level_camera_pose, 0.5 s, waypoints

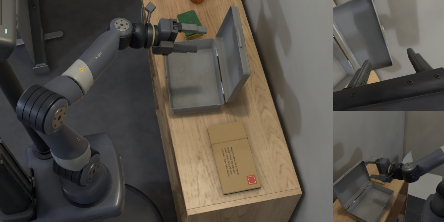R 30 1290 915, 95 29 9, 29 -96 3, 80. Camera 1554, -4 88 47, 100 4 0
R507823479595529509529404503080

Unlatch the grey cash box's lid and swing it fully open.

R504820478595529509529404502080
